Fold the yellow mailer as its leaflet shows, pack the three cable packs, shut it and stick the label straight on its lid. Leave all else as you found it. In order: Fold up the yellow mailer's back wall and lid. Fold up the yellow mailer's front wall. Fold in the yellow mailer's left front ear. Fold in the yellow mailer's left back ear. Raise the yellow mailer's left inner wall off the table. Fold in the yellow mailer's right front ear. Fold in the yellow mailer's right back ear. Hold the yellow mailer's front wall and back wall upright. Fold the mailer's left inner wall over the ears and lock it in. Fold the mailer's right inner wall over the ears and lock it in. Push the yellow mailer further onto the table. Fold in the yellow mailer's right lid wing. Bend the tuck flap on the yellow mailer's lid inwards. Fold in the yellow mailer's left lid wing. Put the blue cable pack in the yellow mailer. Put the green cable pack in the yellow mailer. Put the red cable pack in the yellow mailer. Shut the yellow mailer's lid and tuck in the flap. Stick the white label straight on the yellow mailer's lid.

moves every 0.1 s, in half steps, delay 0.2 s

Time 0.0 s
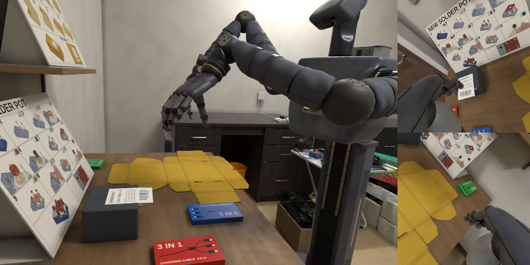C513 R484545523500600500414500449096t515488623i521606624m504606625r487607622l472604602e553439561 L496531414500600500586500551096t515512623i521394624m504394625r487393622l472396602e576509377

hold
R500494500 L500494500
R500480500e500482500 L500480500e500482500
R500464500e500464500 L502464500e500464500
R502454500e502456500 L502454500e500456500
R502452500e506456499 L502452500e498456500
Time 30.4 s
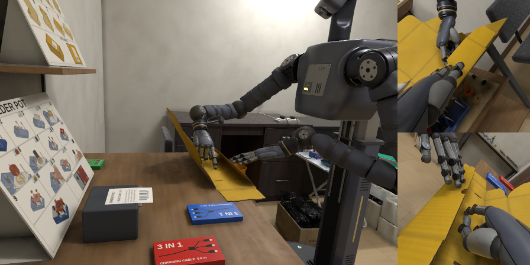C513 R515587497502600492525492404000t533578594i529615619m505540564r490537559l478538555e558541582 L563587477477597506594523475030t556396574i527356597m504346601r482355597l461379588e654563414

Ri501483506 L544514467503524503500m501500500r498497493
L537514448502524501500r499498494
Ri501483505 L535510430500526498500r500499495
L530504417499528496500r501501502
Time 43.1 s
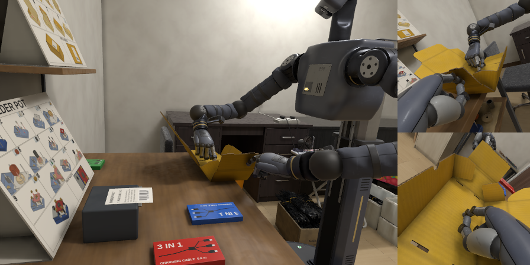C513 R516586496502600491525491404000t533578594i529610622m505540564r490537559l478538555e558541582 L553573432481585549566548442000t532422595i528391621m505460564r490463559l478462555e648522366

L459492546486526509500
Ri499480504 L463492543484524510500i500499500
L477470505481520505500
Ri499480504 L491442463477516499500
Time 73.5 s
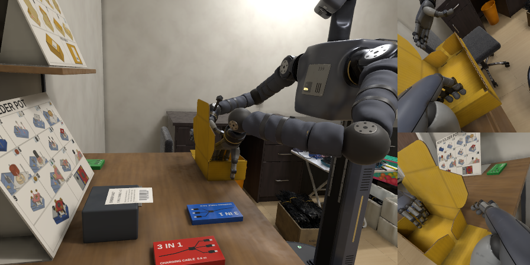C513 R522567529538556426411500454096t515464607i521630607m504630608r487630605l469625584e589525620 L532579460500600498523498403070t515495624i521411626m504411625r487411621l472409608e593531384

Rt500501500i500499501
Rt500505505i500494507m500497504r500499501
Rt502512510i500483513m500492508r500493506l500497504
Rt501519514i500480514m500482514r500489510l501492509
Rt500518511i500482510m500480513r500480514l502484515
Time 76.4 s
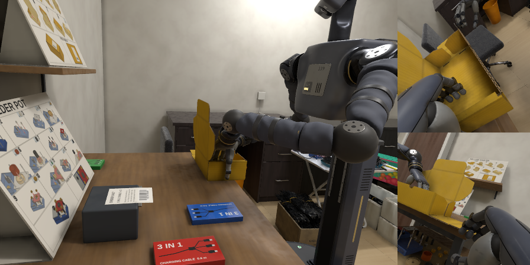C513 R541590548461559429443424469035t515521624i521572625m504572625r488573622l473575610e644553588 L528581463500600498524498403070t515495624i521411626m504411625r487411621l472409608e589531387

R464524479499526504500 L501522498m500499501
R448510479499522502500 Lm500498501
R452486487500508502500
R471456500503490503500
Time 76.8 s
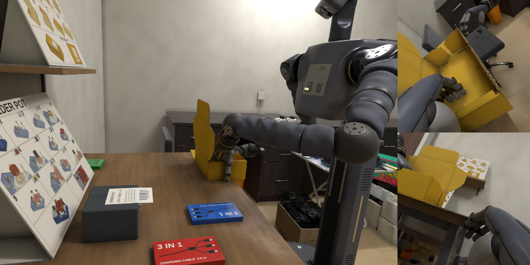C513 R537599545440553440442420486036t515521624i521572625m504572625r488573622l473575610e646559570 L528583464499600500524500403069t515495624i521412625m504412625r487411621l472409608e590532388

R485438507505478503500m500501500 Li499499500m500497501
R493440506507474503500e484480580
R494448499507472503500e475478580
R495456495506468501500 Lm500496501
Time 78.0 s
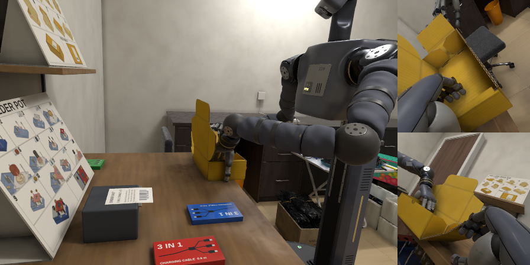C513 R529573539473560425465421449036t515521624i521571625m504573625r488573622l473575610e624551601 L528583464499600501524501403069t515496624i521411625m504412625r487411621l472409608e590532387

R487476468509468504500
R484478465509468504500i500502501
R483482463511470504500
R483486461512470506500
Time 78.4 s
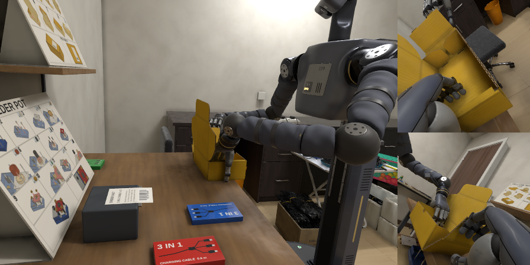C513 R527567533489565425481424437036t515521624i521573625m504573625r488573622l473575610e608547606 L528583464499600501524501403070t515496624i521411625m504412625r487411621l472409608e590532387

R482490457512470506500i500501500 Lm500493502
R481492453512470506500
R485496462509476504500
R492498481i500501500
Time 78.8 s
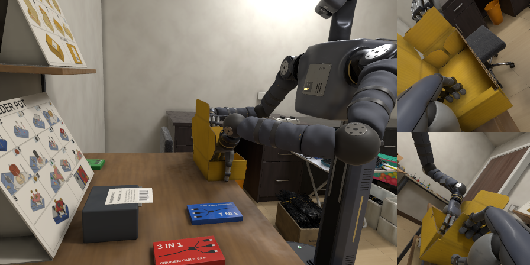C513 R525564525503571430500430429037t515521624i521573626m504573625r488573622l473575610e592546604 L528583464498600501524501403070t515496624i521411625m504412625r487411621l472409608e590532387

R497500497 Lm500493502
hold
Lm500492502
hold
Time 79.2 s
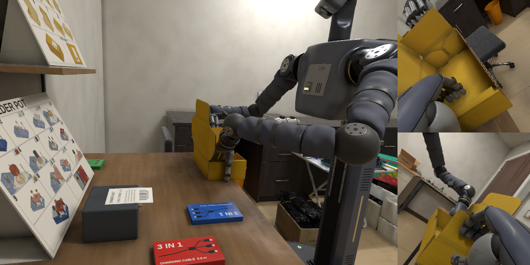C513 R523563520509574434510433426036t515521624i521573625m504573625r488573622l473575610e584546601 L528583464498600501524501403070t515496624i521410625m504411625r487411621l472409608e591532387

hold
R496502499i501500500
R494504499i500499500
Lm500491502
R498502500
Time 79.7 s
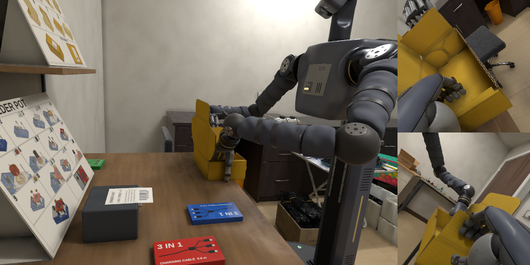C513 R523563520509574433509433427036t515521624i521573625m504573625r488573622l473575610e584546601 L528583464498600501524501403070t515496624i521410625m504411625r487411621l472409608e591532387

hold
R497502497500498500500
R493500479504494501500
R491500459511490502500
R495508452513492503500
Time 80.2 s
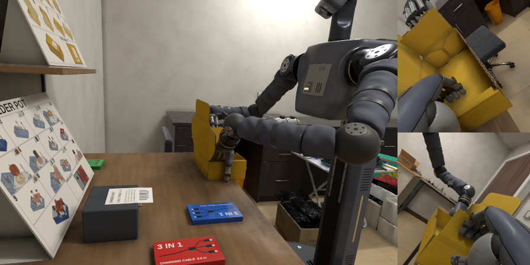C513 R523563519510574434510433426036t515521624i521572625m504572625r488573622l473575610e583546600 L528583464498600501524501403070t515496624i521410625m504411625r487411621l472409608e591532387

R502520454515496503500i500503500 Lm500490502
R504524464519500502500e482496494
R502522473521500503500i500505501e482490502
R500518484526500506500i500504501 Li500500501
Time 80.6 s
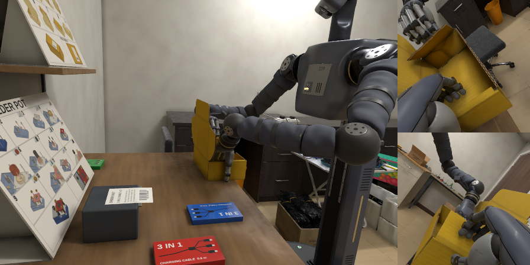C513 R523566510512581443516442420035t515521624i521569625m504573625r488573622l473575610e577547596 L528583464498600501524501403070t515496624i521410625m504411625r487411621l472409608e591532387

R500512490532500507500i500501500
R500512492534500504500t500501500i500499500m500501501
R500514492534500504500 Lm500490502
R500518492534500506500t500502500 Li500501499
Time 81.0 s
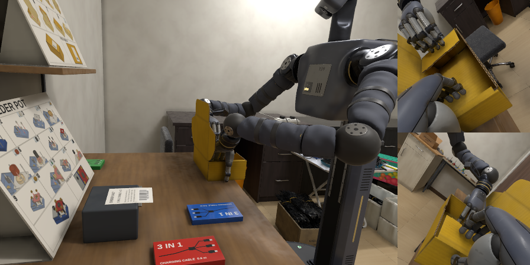C513 R523569507507592462518461410037t515520624i521574625m504572625r488573622l473575610e572543597 L528583463498600501524501403070t515496624i521410626m504411625r487411621l472409608e591532387

R498518492532500507500m500501501 Lm500490502
R498520492532500505500
R499524494532500505500
R499532494530500505500
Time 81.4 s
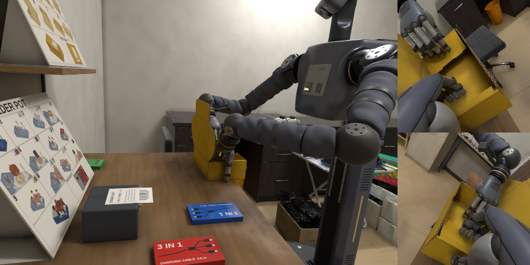C513 R524572507503599483519483403037t515520624i521572626m504573625r488573622l473575610e566540595 L528583463498600501524501403070t515496624i521411625m504411625r487411621l472409608e591532387

R499536496524500505500t500503500
R498524499m500499500
hold
R498504500500500500500m500498500
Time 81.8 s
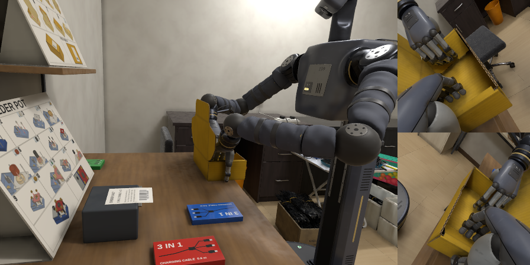C513 R524578506499600505519505402038t515520625i521572626m504574626r488573622l473575610e561539590 L528583463498600501524501403070t515496624i521411625m504411625r487411621l472409608e591532387

hold
R496502501t500508499i500496499m500497499r500496500l500497500
R496502507498500499500t502521495i500490498m500494498r500494500l500494500
R495500513t503532490i499483496m500491497
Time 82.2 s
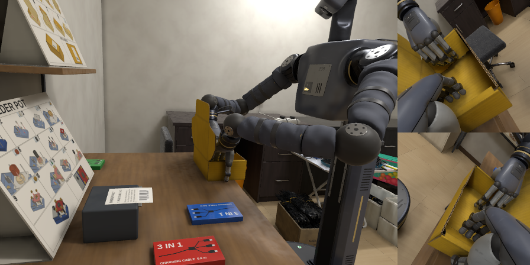C513 R524579506498600506519507402037t515521625i521573626m504573626r488573622l473575610e561539590 L528583463498600501524501403070t515496624i521411625m504411625r487411621l472409608e591532387

R495498515496500499500t503533487i499483495m500490497r500496500
R496496511494500499500t503530488i499484495m500491498l500498500 Lm499489501
R497496507i500483495r500495498l500496500
R497496503i500482494m501490497r500494498l500496500 Lm499489501
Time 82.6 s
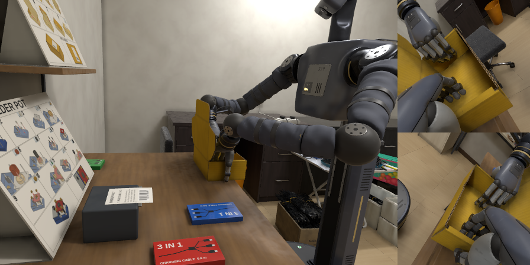C513 R523579509499600504519504402019t515533622i520566624m504567624r488568622l473569610e562539592 L528583464498600501524501403069t515496624i521411625m504411625r487411621l472409608e591532387

Rt503527489i500481494m501489497l500495500
Rl500496500
Rt503526489l500496500
Rt503526488i499487495m500494498r500499500l500497500 Li500499500
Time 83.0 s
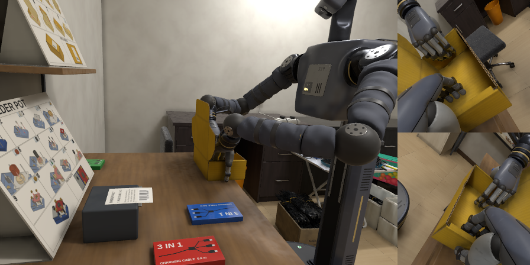C513 R523579510499600503519503402009t515536622i521560624m504562623r488563620l473564610e563539593 L528583464498600501524501403070t515496624i521411625m504410625r487411621l472409608e591532387

R501494494i499488496m500495499l500497500 Lm499490502
Rt503526488r500499500
Ri499487495m500494498l500498500
R499496494t503527487i499486495m500493498r500499500l500498500
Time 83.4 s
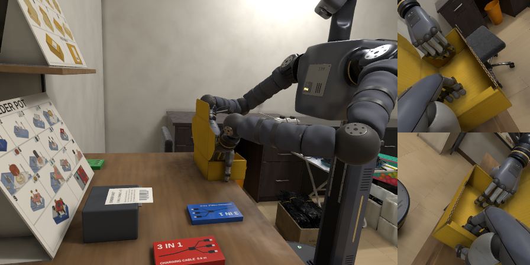C513 R523579511499600503519503402004t516538622i521557623m504558623r488562620l473561610e563538593 L528583464499600501524501403070t515496624i521412625m504410625r487411621l472409608e591532387

Rt503528487m500493497l500497500 Li500499500
Rr500499500
Rl500497499 Lm499491502
Rt503529486r500499500
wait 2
R499502494
R499510494
R499518494
R499524494500500498500
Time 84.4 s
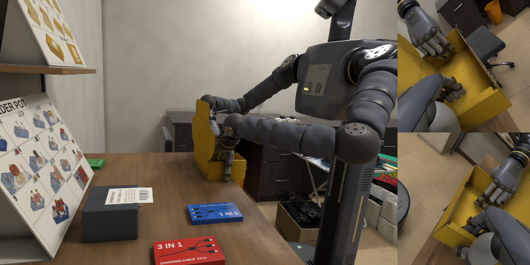C513 R523579510499600503519503402004t515538623i521556624m504557624r488560620l472558609e563538593 L528583464498600501524501403070t515496624i521410625m504410625r487411621l472409608e591532387

R499532496t504530485m500495498r500499500
R499536496 Lm500491502
R499534496
hold
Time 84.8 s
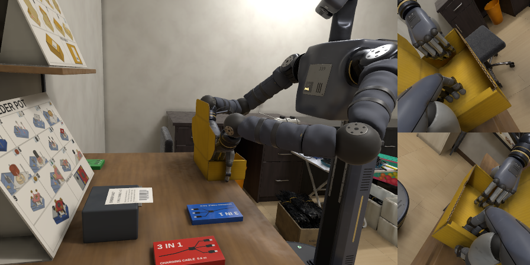C513 R523580510499600502519503402003t515537623i521555624m504557623r488559620l472557609e563539593 L528583464498600500524501403070t515496624i521410625m503410625r487411621l472409608e590532387

hold
Lm501491502
R499524496 L501518498
R499514496 L505506497495498495500
R499504494 L507496494495496495500
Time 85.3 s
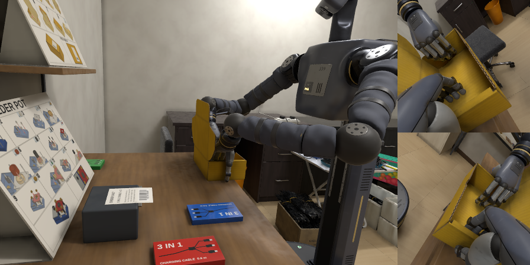C513 R523581510498600502519503402003t515537623i521555624m504557623r488559620l472557609e564539593 L528583464498600500524501403070t515496624i521410625m503410625r487411621l472409608e591532387

R493502487501496498500 L502494489
R490502482500492500500 L494494485m501499500
R485502481500492500500t503529486i498485493m501494498r500499500 L490496482m500507498
R485502481500492500500 L487500480m500508498
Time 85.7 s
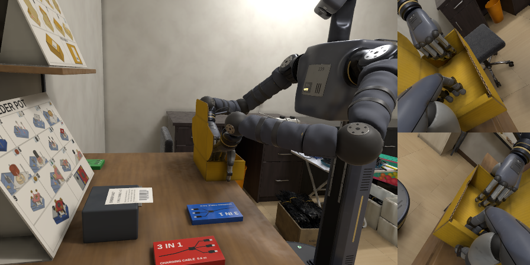C513 R522580509500600503521503402004t516538623i522557624m504557623r488559620l472557609e562539592 L529582462500600499526499403075t515496624i521410625m504402627r487411621l472409608e591532386

R483502481500490500500 L485500481
R486502483500492500500 L488500482
R491502490500496500500i501483493m500493497r500499500 Lm500501500
hold
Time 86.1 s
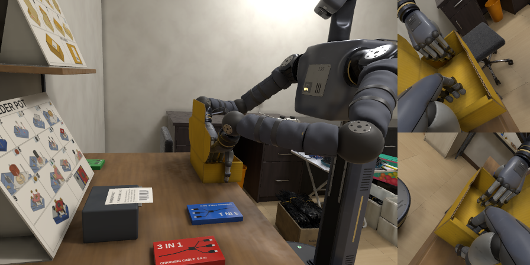C513 R519580505499600503528503404003t516539623i519558624m504558624r488558620l472556609e558540586 L526582458500600498526498403071t515496624i521410625m504409625r487411621l472409608e591531385

hold
hold
hold
B502500500
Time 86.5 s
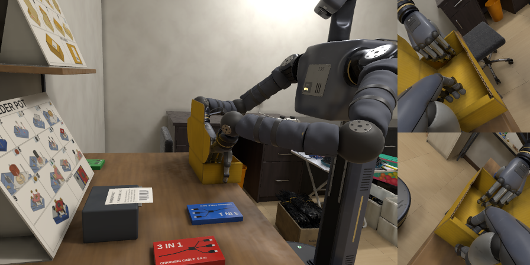C513 R518580503499600502529502404003t516539623i522558625m504557624r488558620l472556609e557539584 L526582457500600498526498403071t515496624i521410625m504410625r487411621l472409608e591530385

B511500500
Rt502527486r500498500 B526500500
B540500500
B550500500
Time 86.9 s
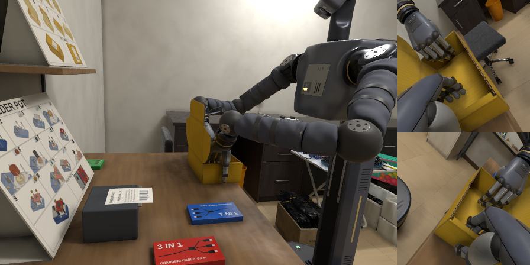C513 R515580503499600502529503404003t516539623i522557625m504558624r488558620l472556609e556540584 L523581456500600498526498403070t515496624i521410625m504410625r487411621l472409608e589530385

B553500500
B549500500
Rm501492496r501497499 B540500500
B527500500
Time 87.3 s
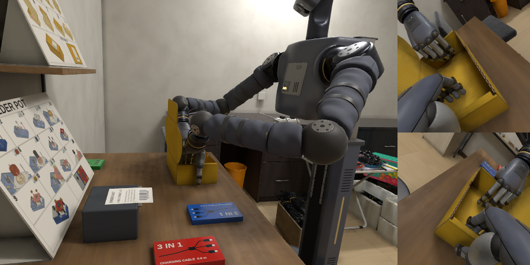C513 R493580498500600502530502405003t516539623i522557625m504557624r487557621l472556609e536539580 L501582451501600498526498403070t515496624i521410625m504410625r487411621l472409608e569530380

hold
hold
R507500503
hold
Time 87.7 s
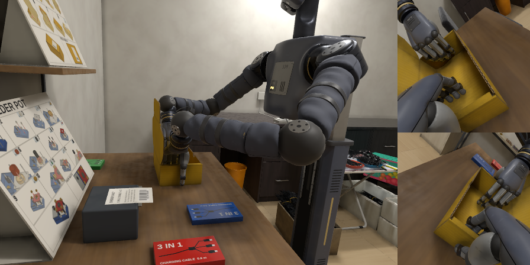C513 R483580496500600502530502404003t516539623i522557625m504557623r488557621l473556609e523539577 L491582449501600498526498403070t515496624i521410625m504410625r487411621l472409608e557530378

hold
hold
hold
hold
